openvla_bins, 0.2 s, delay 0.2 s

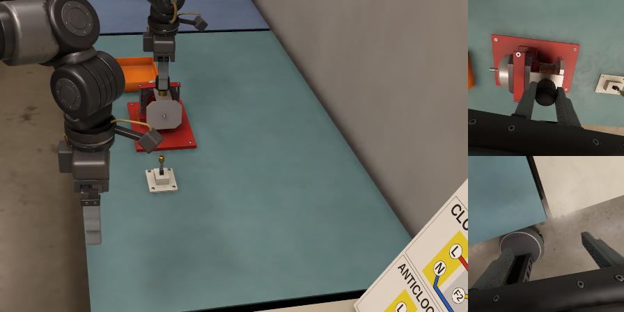R -205 79 1001, -7 83 55, 13 56 -82, 110. L -163 -174 1558, -7 83 55, 11 56 -82, 30. Camera 868, 7 -83 -55

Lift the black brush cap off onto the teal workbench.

128 128 128 128 128 128 255 119 125 110 127 135 133 49
